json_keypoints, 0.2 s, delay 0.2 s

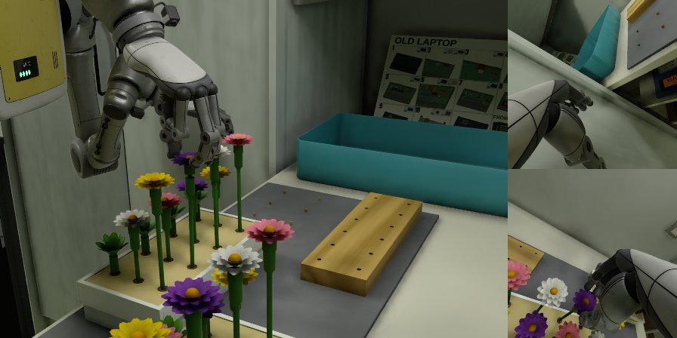R 547 -348 234, 0 0 -100, 86 -50 0, 34, tips 14 22 135, 27 73 136, 7 71 136, -11 45 64. L 396 207 70, 11 37 -92, -95 -24 -21, 104, tips 9 10 133, 25 -112 135, 6 -113 135, -11 -113 131. Base. Camera 769 -1013 459, -19 92 -34, 98 20 -1
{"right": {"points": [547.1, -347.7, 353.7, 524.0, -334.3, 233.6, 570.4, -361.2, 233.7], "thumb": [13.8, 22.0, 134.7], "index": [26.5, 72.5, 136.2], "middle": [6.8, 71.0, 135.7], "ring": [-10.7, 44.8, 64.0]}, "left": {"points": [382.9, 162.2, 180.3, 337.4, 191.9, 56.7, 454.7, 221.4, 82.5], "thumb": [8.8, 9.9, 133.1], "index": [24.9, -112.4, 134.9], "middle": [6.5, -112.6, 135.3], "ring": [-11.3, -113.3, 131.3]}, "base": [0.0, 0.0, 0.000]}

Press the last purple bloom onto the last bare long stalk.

{"right": {"points": [546.7, -347.5, 351.1, 529.7, -337.5, 231.1, 563.9, -357.4, 231.1], "thumb": [12.4, 32.2, 133.3], "index": [25.6, 68.9, 134.7], "middle": [6.9, 67.4, 134.6], "ring": [-10.7, 44.7, 64.1]}, "left": {"points": [382.9, 162.1, 180.4, 337.3, 191.8, 56.9, 454.6, 221.2, 82.5]}, "base": [-0.1, 0.0, 0.000]}
